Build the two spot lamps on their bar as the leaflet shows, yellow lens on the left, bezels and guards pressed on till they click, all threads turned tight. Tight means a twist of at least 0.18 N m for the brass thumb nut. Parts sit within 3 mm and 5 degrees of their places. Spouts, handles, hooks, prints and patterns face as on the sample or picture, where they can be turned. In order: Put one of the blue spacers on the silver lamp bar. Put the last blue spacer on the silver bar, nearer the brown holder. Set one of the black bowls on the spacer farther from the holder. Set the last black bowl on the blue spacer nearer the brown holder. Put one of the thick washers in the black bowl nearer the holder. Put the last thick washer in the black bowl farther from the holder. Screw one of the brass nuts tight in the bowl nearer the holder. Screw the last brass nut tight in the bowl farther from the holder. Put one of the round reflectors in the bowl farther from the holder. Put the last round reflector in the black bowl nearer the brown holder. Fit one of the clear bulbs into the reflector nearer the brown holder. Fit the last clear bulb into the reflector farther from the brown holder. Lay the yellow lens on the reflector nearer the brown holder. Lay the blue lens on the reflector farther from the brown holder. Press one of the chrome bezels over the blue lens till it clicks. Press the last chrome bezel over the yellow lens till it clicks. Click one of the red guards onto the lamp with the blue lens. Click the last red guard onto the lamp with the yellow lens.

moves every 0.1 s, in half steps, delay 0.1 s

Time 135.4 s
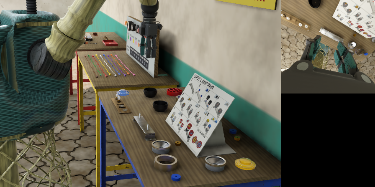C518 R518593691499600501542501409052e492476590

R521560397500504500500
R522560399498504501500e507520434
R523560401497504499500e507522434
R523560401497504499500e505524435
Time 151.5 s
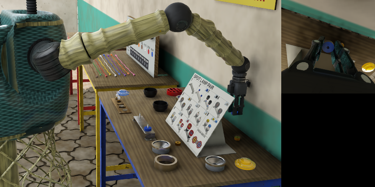C518 R628652676500600500526500403033e541537615

R489372501
R473376506
R445388512
R417408516e452418472
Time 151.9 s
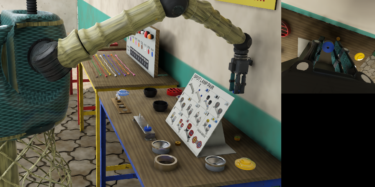C518 R625625676500600500526500403033e535522611

R394434520500500500500
R381458520
R373482522
R369500524e452444488
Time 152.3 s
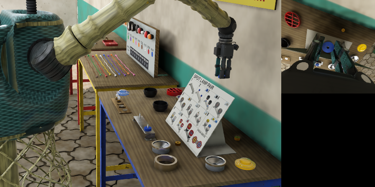C518 R605610680501600500526500403033e523504605

R371518523499498503500e460456495
R375534521e463462504
R377546522e469470515
R380554523
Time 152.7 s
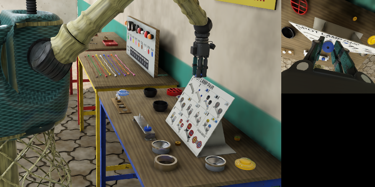C518 R578613685501600500527500404033e513492604

R384562521501500502500
R387566519
R389570518
R392568519e485494556
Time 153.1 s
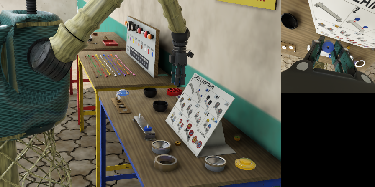C518 R553625690501600500526500404033e507487612

R392568519
R391570517501500502500
R397574516
R408578516
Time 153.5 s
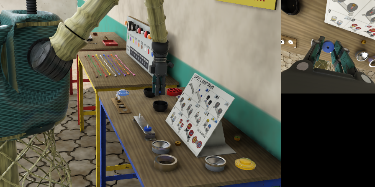C518 R530641694501600500526500404033e502486628

R433578512
R460574506501500502500
R480556502
R493538499e513524527
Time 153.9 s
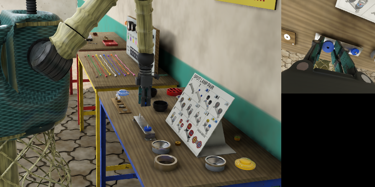C518 R515657697500600500526500404033e499490648

R497518499
hold
hold
hold
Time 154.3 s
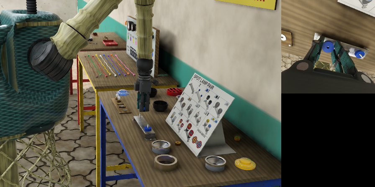C518 R514663696500600500526500404033e501494652

R488504500
R477510496
R480514497
R490516499
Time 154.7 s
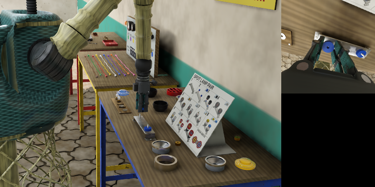C518 R512664696500600500526500404033e500494654

R496522497
R499526498
R500528500
R498528501
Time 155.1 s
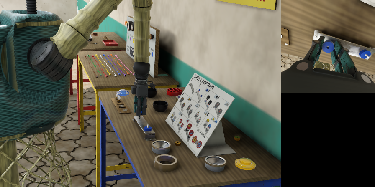C518 R511668696500600500526500404033e500496659

R498524501
R500518500
R500508500
R500502500
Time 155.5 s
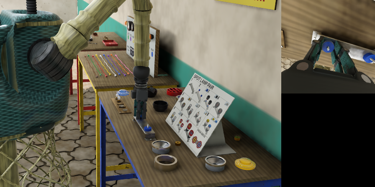C518 R511674696500600500526500404033e500500664

hold
hold
R500500500500500500513
hold
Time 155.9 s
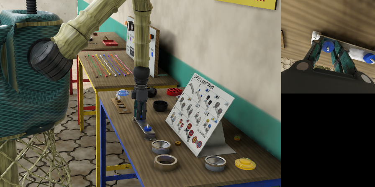C518 R511674696500600500526500404033e500500664

hold
hold
R500496500
R501478502
R502458508
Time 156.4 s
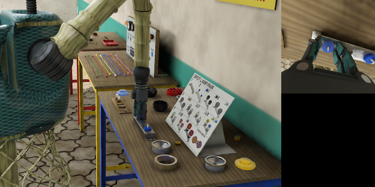C518 R511674696500600500526500404046e500500664

R514438529
R528434555500500500540e511478446
R545454585498500501540
R556484606498500501540
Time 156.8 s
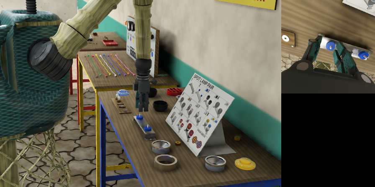C518 R514662702500600501526500404047e500494655

R560504616500500500540
R560510616502500499522e533558539
R559510614e532564542
R557512608e525566545
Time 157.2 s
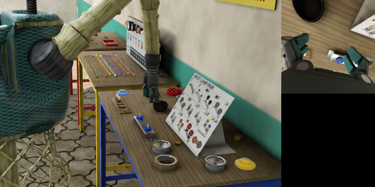C518 R526661725500600500527500404110e507504659

R549518596e518562545
R539520579e515556540
R525520550e510542531
R513520527e505528522
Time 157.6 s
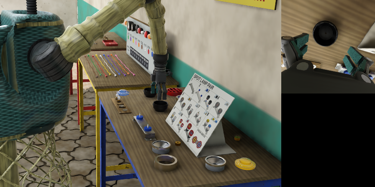C518 R537664746499600500527500404109e512517668

R506514510e502514512
Re500504504
hold
R497500499
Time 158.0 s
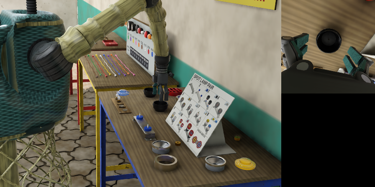C518 R539667749500600500527500404109e513521671

R499502498
R502516499
R505530502
R505544502
